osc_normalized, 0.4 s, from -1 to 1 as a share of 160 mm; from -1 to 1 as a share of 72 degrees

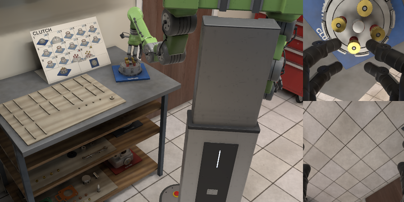R 350 -297 85, 0 0 -100, 0 100 0, 126, tips 18 -74 147, 18 74 147, -18 74 147, -18 -74 147. L 533 415 114, -1 0 -100, 96 -28 0, 31, tips 18 23 146, 18 -24 146, -18 -24 146, -18 24 146. Base. Camera -1206 246 976, 83 3 -55, 6 -100 3

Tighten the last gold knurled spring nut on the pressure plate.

[0.000, 0.000, 0.000, 0.000, 0.000, 0.000, -1.00, 0.000, 0.000, 0.000, 0.000, 0.000, 0.000, 0.000, 0.000, 0.000, 0.000, 0.000, 0.000, -0.001, -0.044, -0.002, 0.001, 0.000, 0.047, 0.50, 0.000, 0.000, 0.000, 0.000, 0.000, 0.000, 0.000, 0.000, 0.000, 0.000, 0.000, 0.000, 0.000, 0.000, 0.000]
